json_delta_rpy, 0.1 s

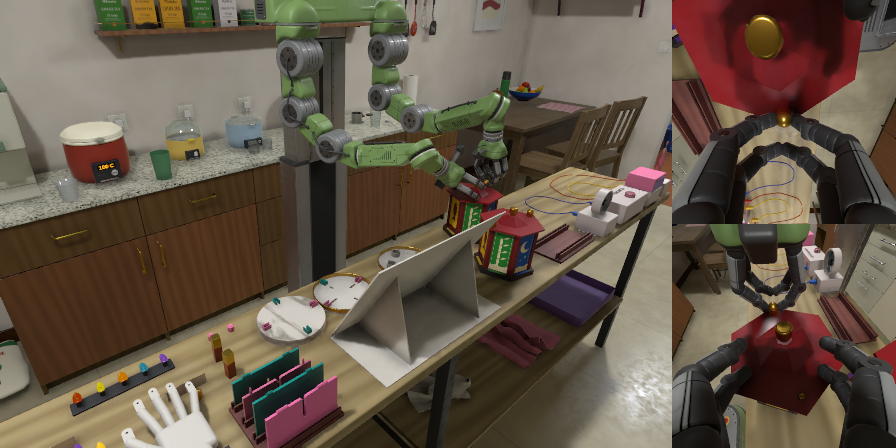R 540 126 180, 14 81 -57, 98 -17 0, 80, tips 18 -48 147, 18 48 147, -18 48 147, -18 -48 146. L 542 253 174, 2 17 -99, -99 10 0, 11, tips 18 13 146, 18 -14 147, -18 -7 143, -18 4 143. Base. Camera 1258 -1021 709, -68 57 -46, 64 77 0

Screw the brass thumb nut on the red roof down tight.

{"right": {"grip": 0.64}, "left": {"position": {"x": 3.0, "y": -1.7, "z": -0.1}, "rotation": {"roll": 0.0, "pitch": 0.0, "yaw": -11.9}, "grip": 0.00, "thumb": {"thumb_x": -0.1, "thumb_y": 1.1, "thumb_z": 0.6}, "index": {"index_x": 0.0, "index_y": -1.0, "index_z": 1.0}, "middle": {"middle_x": 0.0, "middle_y": -1.0, "middle_z": 1.0}, "ring": {"ring_x": 0.0, "ring_y": 1.1, "ring_z": 0.6}}}
